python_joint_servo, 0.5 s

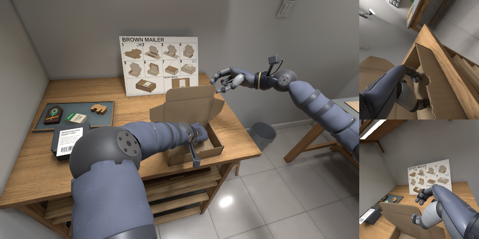R joints 76 39 -63 72 101 -39 34, 716 -116 1084, 5 84 -54, 99 2 12, 31, tips 15 23 124, 24 69 125, 6 69 125, -10 41 67, -21 39 60. L joints 102 7 -137 74 -52 6 137, 648 -38 849, 41 2 -91, -18 98 -6, 52, tips 15 -13 124, 24 -80 125, 7 -80 125, -9 -40 66, -22 -39 60. Torso joints 654. Base. Camera 236 213 1437, 66 -28 -70, -28 -95 11
right.servo_j([1.321, 0.680, -1.096, 1.264, 1.761, -0.678, 0.597])
right.gripper.move(0.031)
right.move_thumb(0.015, 0.023, 0.124)
right.move_index(0.024, 0.069, 0.125)
right.move_middle(0.006, 0.069, 0.125)
right.move_ring(-0.010, 0.041, 0.067)
right.move_little(-0.021, 0.039, 0.060)
left.servo_j([1.780, 0.115, -2.390, 1.290, -0.916, 0.106, 2.390])
left.gripper.move(0.052)
left.move_thumb(0.015, -0.013, 0.124)
left.move_index(0.024, -0.080, 0.125)
left.move_middle(0.007, -0.080, 0.125)
left.move_ring(-0.009, -0.040, 0.066)
left.move_little(-0.022, -0.039, 0.060)
torso.move(0.654)
base.move(0.000, 0.000, 0.000)

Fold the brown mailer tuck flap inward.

right.servo_j([1.315, 0.645, -1.120, 1.272, 1.710, -0.640, 0.651])
right.gripper.move(0.015)
right.move_thumb(0.015, 0.030, 0.124)
right.move_index(0.024, 0.059, 0.125)
right.move_middle(0.006, 0.059, 0.125)
right.move_little(-0.021, 0.039, 0.059)
left.servo_j([1.757, 0.116, -2.383, 1.273, -0.919, 0.120, 2.379])
left.move_thumb(0.018, -0.014, 0.124)
left.move_index(0.025, -0.080, 0.125)
left.move_ring(-0.010, -0.040, 0.066)
left.move_little(-0.021, -0.040, 0.059)
